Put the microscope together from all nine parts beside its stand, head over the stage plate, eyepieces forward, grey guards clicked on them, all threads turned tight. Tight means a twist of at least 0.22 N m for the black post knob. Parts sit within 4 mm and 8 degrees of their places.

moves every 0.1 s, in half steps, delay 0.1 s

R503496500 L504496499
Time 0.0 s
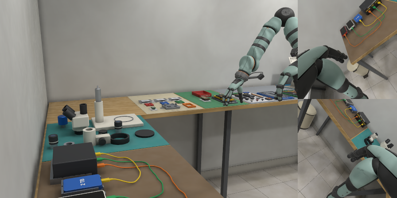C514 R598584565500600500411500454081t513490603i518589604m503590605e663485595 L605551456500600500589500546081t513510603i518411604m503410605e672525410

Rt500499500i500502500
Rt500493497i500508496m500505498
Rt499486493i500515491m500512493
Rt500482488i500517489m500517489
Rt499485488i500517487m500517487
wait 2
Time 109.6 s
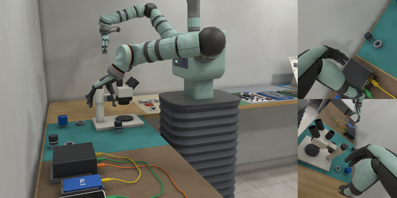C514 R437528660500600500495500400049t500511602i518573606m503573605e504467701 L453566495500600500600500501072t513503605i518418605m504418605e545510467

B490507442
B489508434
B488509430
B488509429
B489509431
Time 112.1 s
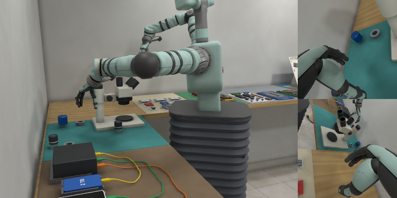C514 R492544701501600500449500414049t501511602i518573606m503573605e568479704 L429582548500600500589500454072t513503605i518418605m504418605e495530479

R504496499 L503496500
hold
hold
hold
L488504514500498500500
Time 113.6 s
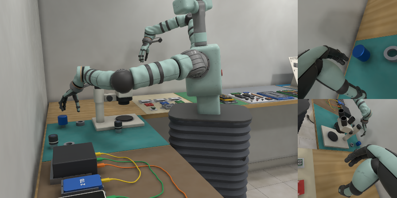C514 R492545701500600500449500414049t501511602i518573606m503573605e569481704 L400593576501600500593499464072t513503605i518418605m504418605e472548512

L443520557500492503500
L459518539500494503500
L477514522
L491508508500498503500
L497502500
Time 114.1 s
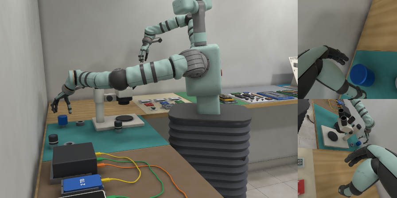C514 R492545702500600500449500414049t501511602i518573606m503573605e569481704 L387599589501600500595499469072t513503605i518418605m504418605e468550536

L499500499
L501498499
hold
hold
hold
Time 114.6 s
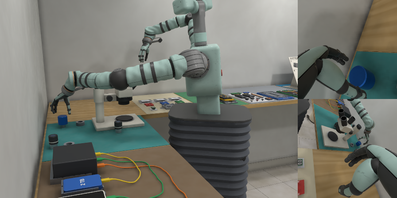C514 R492545702501600500449500414049t500511602i518573606m503573605e569481704 L386600590500600500595500470072t513503605i518418605m504418605e468550538

hold
hold
L504496496
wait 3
L504514499501500499500t500495500i500506500m500505500
L504532499
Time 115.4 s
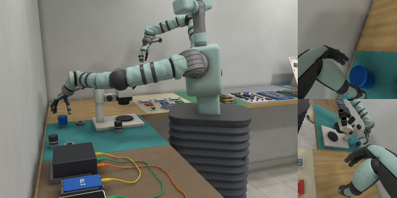C514 R492545701501600500449500414049t501511602i518573606m503573605e569481704 L386600589500600500595500470072t513503605i518418605m504418605e468550537

L503534497i500506500m500505500
L501526499t500496500i500506500m500505500
L503514497t500496500i500506500m500505500
L503502497t500496500i500506500m500505500
Lt500496500i500506500m500505500
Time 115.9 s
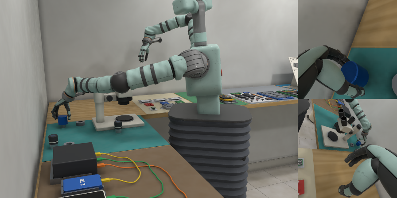C514 R492545702501600500449500414049t500511602i518573606m503573605e569481704 L386608589500600500595500470058t513497605i518427605m504426605e468554540

Lt500496500i500506500m500505500
Lt500496500i500505500m500505500
Lt500496500i500505500m500505500
Lt500496500i500505500m500505500
Lt500501500i500499500m500505500
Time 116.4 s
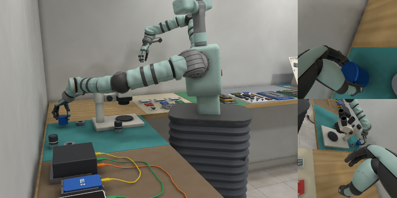C514 R492545702501600500449500414049t501511602i518573606m503573605e569481704 L386608589500600500595500470046t513492605i518434605m504433605e468554540

Li500499500m500505500
Lt500496500i500502500m500501500
Lt500487499i500508499m500502499
Lt501478497i500513498m500504498
L503494497t501478496i500513497m500506498
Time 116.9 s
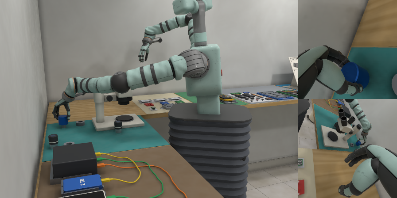C514 R492545702500600500449500414049t501511602i518573606m503573605e569481704 L386608589500600500595500470043t513491605i518436605m504436605e468554540

L506478500t501478496i499515497m500508498
L510458507m500509498
L525444526
L538438546
L547436558e493470507
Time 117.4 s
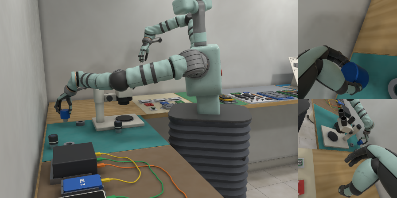C514 R492545701501600500449500414049t500511602i518573606m503573605e569481704 L389599594500600500595500470041t512490604i518436605m503436605e468551538

L554436565e493468515
L554436565e497470523
L554434565e498470530
L557434559e496468528
L561432552
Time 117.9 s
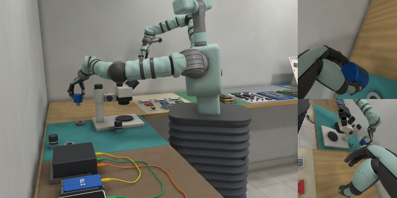C514 R492545702501600500449500414049t500511602i518573606m503573605e569481704 L403582612500600500595500470041t512490604i518437605m503436605e466543541

L564428541
L570426530
L575426515
L576424502
L577426488
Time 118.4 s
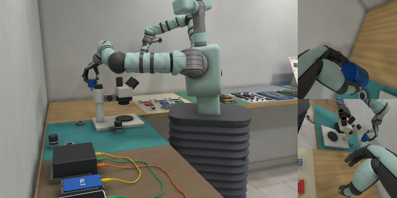C514 R492545702501600500449500414049t501511602i518573606m503573605e569481704 L422563621500600500595501470041t512490604i518437605m503436605e466533543

L577430476
L576432466
L575434459
L575436457
L573440455
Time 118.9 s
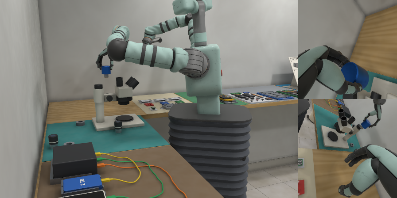C514 R492545702501600500449500414049t501511602i518573606m503573605e569481704 L443545614499600501595501470041t512490604i518437605m503436605e467519534

L573454455
L569474459
L543500473
L519520488
L504518496
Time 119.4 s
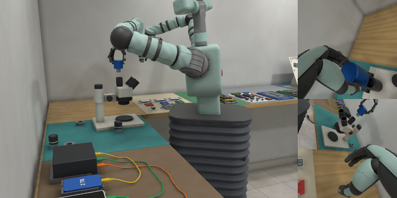C514 R492545701500600500449500414049t501511602i518573606m503573605e569482704 L458539605499600500595501470041t512490604i518437605m503436605e472507524

L500508497
hold
L503498497
hold
hold
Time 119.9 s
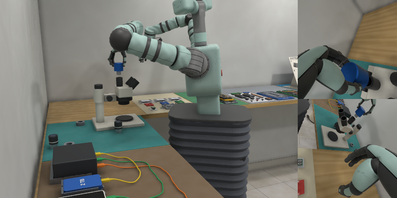C514 R492545702500600500449500414049t500511602i518573606m503573605e569481704 L458541605500600500595500470041t512490604i518437605m503436605e471509524

L503506497501500499500
L504514496
L504514496
L503510497
L503510497
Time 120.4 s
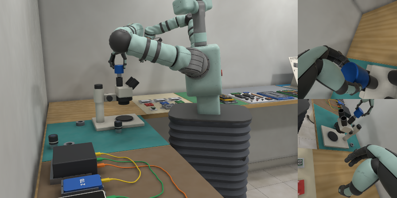C514 R492545702501600500449500414049t501511602i518573606m503573605e569482704 L459545605501600501595499470041t512490604i518437605m503436605e471510523

L503510497
L503512497
L503514497
L503516497e494520500
L503514497e494522503
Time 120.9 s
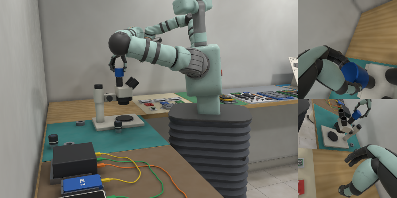C514 R492545702501600500449500414049t500511602i518573606m503573605e569482704 L459549605501600501595500470041t512490604i518437605m503436605e470513523

L503506497e497510500
hold
hold
hold
Lt502483498i500511498m501506499
Lt501494500i500504500m500502500
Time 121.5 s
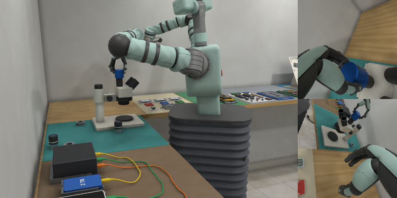C514 R492545701501600500449500414049t501511602i518573606m503573605e569482704 L459550605501600501595500470042t512490604i518436605m503436605e470515523

Lt500501500i500499500m500499500
Lt500501500i500499500m500499500
Lt500502500i500498500m500498500
L501496499t500502500i500498500m500498500
L503480497t500505500i500493500m500493500
L502460496t500509500i500488500m500488500
L497446489t500509500i500487500m500487500
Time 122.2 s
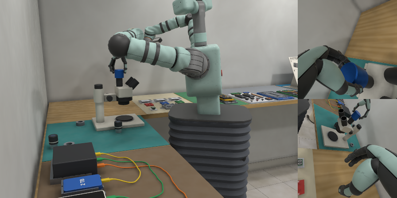C514 R492545702501600500449500414049t500511602i518573606m503573605e569482704 L459549605501600501595499470049t512494605i518433605m503432605e470514523

L492450477500504500500t501506500
L478488454500508500500
L463532433501512501500e506564431
L458552424501514501500t500499500
L461558424500512500500
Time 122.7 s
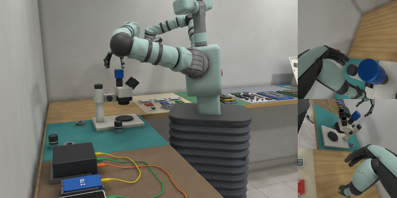C514 R492545702500600500449500414049t501511602i518573606m503573605e568481704 L454545596500600501593500464070t513502605i518420605m503420605e472516513

L464560427500512500500
L462560428500512500500
L464558430499512501500
L464558430499514501500
L462560428500514500500
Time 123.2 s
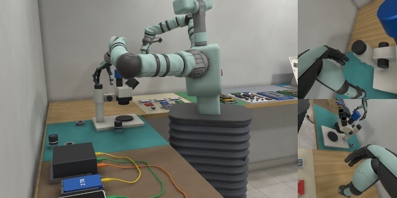C514 R492545701500600500449500414049t501511602i518573606m503573605e569481704 L443562576501600501588500453069t513501605i518420605m503420605e481533493

L461560427500512500500
L462558428499512501500
L464558430499512501500
L464558430500514500500
L461558430500514500500
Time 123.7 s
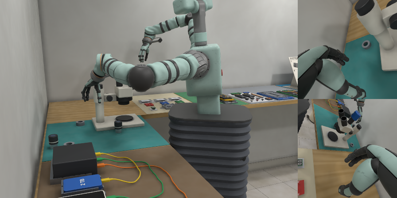C514 R492545701500600500449500414049t501511602i518573606m503573605e568481704 L432579556501600501582500442069t513501605i518420605m503420605e492541481

L461560430499512501500
L464560430499512501500
L462558428499514501500e508540500
L464558430499514501500
L465556434500512503500
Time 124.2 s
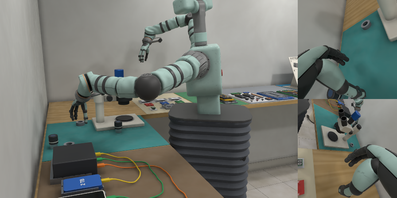C514 R492545701500600500449500414049t501511602i518573606m503573605e568481704 L420596536501600501574500432069t513501605i518420605m503420605e497549479

L468550440500510503500
L478542457499508501500
L489528477
L496514490499502501500
L500504497
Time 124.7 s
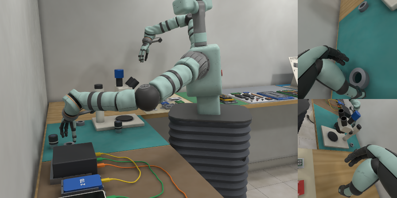C514 R492545701501600500449500414049t501511602i518573606m503573605e569482704 L413610523501600501568500426069t513501605i518420605m503420605e496558482

hold
hold
hold
hold
L500496503
hold
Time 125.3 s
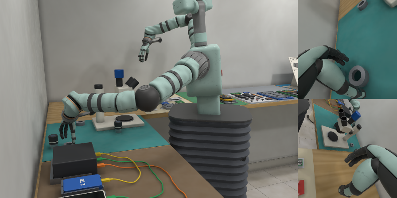C514 R492545701501600500449500414049t501511602i518573606m503573605e568482704 L412611522500600501567500426069t513501605i518420605m503420605e496558482

hold
hold
L501510499499500501500t500496500i500505500m500505500
L501524499
L503526500t500496500
L503520500t500496500i500505500m500505500
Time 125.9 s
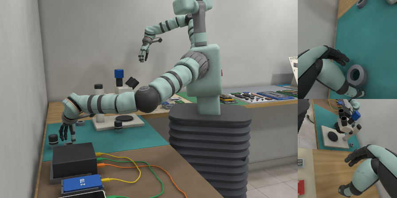C514 R492545701501600500449500414049t501511602i518573606m503573605e569482704 L412613522500600500567500426063t513499605i518423605m503423605e495560483

L503510500t500496500i500505500m500505500
Lt500496500i500505500m500505500
Lt500496500i500505500m500505500
Lt500496500i500505500m500505500
Lt500496500i500505500m500505500
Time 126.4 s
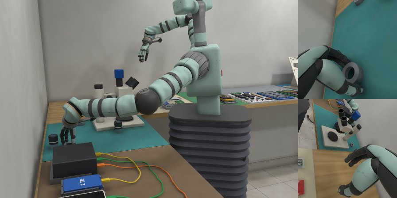C514 R492545701501600500449500414049t501511602i518573606m503573605e569482704 L412617522500600500567500426051t513493605i518430605m503429605e496562484

Lt500496500i500505500m500505500
Lt500496500i500505500m500505500
Lt500496500i500505500m500505500
Lt500501500i500500499m500505500
Lt500495499i500503499m500502499
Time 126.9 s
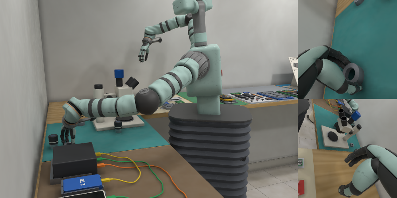C514 R492545701501600500449500414049t500511602i518573606m503573605e568482704 L412617522500600500567500426041t513490605i518436606m503436606e495562484

Lt501482497i500511498m500505498
Lt502469493i499518496m500508497
L500494500t502467491i499521495m501510497
L500476500t503467490i499522494m501512497
L501456501
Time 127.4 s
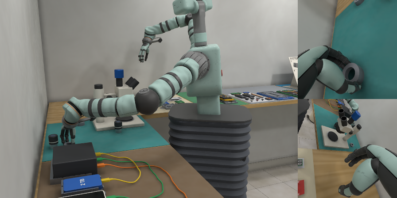C514 R492545701501600500449500414049t501511602i518573606m503573605e569482704 L412616522500600500567500426038t513487604i518437605m503438605e495562484

L500434508
L491422522i499523493m500512496
L472436546
L455460560
L443478518
